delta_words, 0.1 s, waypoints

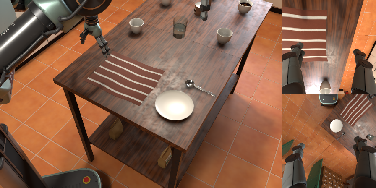R 134 360 637, 0 100 0, -21 0 98, 126, tips 0 -75 146, 12 74 147, -12 74 147. L -235 819 1005, -7 100 4, -84 -8 53, 126, tips 0 75 145, 12 -74 147, -12 -74 147. Camera 951, -1 76 65, 100 1 0

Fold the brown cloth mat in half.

R right 0 tipaway 0 L down 5 away 1 tipaway 1t500497500i500503500m500503500
